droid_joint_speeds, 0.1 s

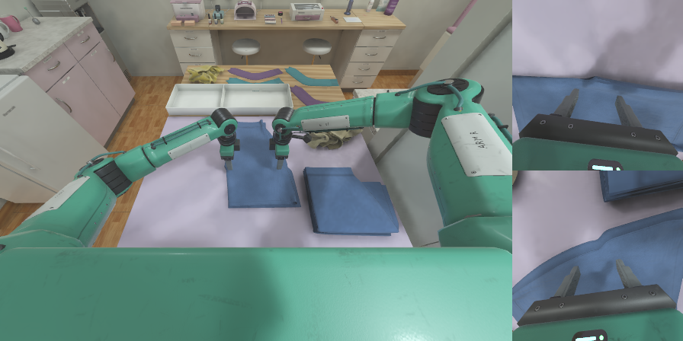R joints 87 23 -115 89 -92 64 -24, 597 -96 869, -1 0 -100, -100 -1 1, 69. L joints 55 26 -69 90 58 -94 -33, 594 108 870, 0 1 -100, 100 -1 0, 71. Torso joints 712. Base. Head 0 56. Camera 127 0 1491, 55 0 -83, 0 -100 0

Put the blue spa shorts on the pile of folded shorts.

[-0.11, -0.03, -0.03, -0.11, -0.06, -0.08, -0.03, 0.37, -0.08, -0.01, -0.04, -0.09, -0.07, 0.12, -0.05, 0.36, 0.000, 0.000, 0.000, 0.00, 0.00, 0.00]
